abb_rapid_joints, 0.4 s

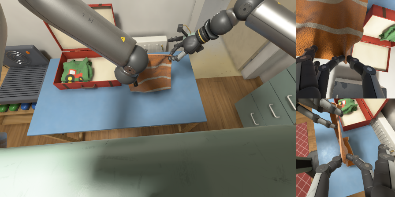R joints 68 55 -67 101 -64 11 147, 568 -157 322, 15 62 -77, 97 -23 0, 1, tips 0 -10 146, 23 87 141, 0 8 148, -23 87 141. L joints 112 0 -129 119 -72 -45 130, 565 39 322, 80 0 -61, -8 99 -11, 1, tips 0 10 145, 23 -78 145, 0 -9 147, -23 -78 145. Torso joints 819. Base. Head -5 64. Camera 118 -7 804, 43 -4 -90, -8 -100 0
T_ROB_R: MoveAbsJ [68.1,55.1,-67.0,100.7,-64.1,10.7,146.7], vmax, fine, tool0;
T_ROB_R: g_MoveTo 0.7;
T_ROB_R: Set_thumb [0.0,-10.2,146.2];
T_ROB_R: Set_index [23.0,87.1,141.2];
T_ROB_R: Set_middle [0.0,8.1,147.7];
T_ROB_R: Set_ring [-23.0,87.1,141.3];
T_ROB_L: MoveAbsJ [112.2,0.4,-128.8,119.5,-71.7,-45.4,130.4], vmax, fine, tool0;
T_ROB_L: g_MoveTo 1.2;
T_ROB_L: Set_thumb [0.0,10.3,145.5];
T_ROB_L: Set_index [23.0,-77.6,145.0];
T_ROB_L: Set_middle [0.0,-8.6,147.4];
T_ROB_L: Set_ring [-23.0,-77.6,145.2];
Set_torso [818.5];
Set_base [0.0,0.0,0.0];
Set_head [-4.7,63.9];

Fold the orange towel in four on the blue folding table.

T_ROB_R: MoveAbsJ [61.4,60.4,-68.1,111.0,-59.2,5.3,148.8], vmax, fine, tool0;
T_ROB_R: g_MoveTo 0.0;
T_ROB_R: Set_thumb [0.0,8.1,137.4];
T_ROB_R: Set_index [23.0,87.0,141.3];
T_ROB_R: Set_middle [0.0,-18.3,133.2];
T_ROB_R: Set_ring [-23.0,87.0,141.3];
T_ROB_L: MoveAbsJ [109.6,-9.5,-133.3,123.6,-76.9,-45.3,147.6], vmax, fine, tool0;
T_ROB_L: g_MoveTo 0.0;
T_ROB_L: Set_thumb [0.0,-5.6,137.9];
T_ROB_L: Set_index [23.0,-78.1,145.3];
T_ROB_L: Set_middle [0.0,16.7,134.0];
T_ROB_L: Set_ring [-23.0,-77.6,145.3];
Set_base [0.0,-0.1,0.0];
